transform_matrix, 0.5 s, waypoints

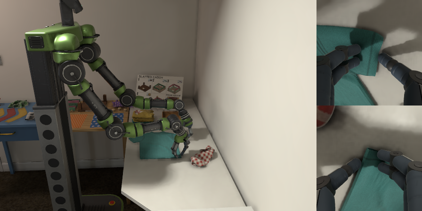R 625 -58 19, -9 -5 -99, -87 -48 11, 26, tips 0 -22 145, 12 21 147, -12 21 147. L 684 155 20, -10 6 -99, 85 -51 -12, 28, tips 0 23 145, 12 -22 146, -12 -22 147. Base. Camera 427 -1431 914, 5 92 -38, 100 -5 0
right matrix: 0.480 -0.872 -0.092 0.625 -0.877 -0.478 -0.051 -0.058 0.001 0.105 -0.994 0.019; gripper: 0.026; thumb: 0.000 -0.022 0.145; index: 0.012 0.021 0.147; middle: -0.012 0.021 0.147
left matrix: 0.518 0.849 -0.104 0.684 0.855 -0.515 0.060 0.155 -0.002 -0.120 -0.993 0.020; gripper: 0.028; thumb: 0.000 0.023 0.145; index: 0.012 -0.022 0.146; middle: -0.012 -0.022 0.147
base: 0.000 0.000 0.000

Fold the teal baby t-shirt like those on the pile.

right matrix: 0.480 -0.872 -0.092 0.625 -0.877 -0.477 -0.051 -0.058 0.001 0.105 -0.994 0.015; gripper: 0.027; thumb: 0.000 -0.023 0.146; middle: -0.012 0.020 0.147
left matrix: 0.518 0.849 -0.105 0.683 0.855 -0.515 0.061 0.156 -0.002 -0.121 -0.993 0.015; gripper: 0.029; thumb: 0.000 0.024 0.146; middle: -0.012 -0.022 0.146
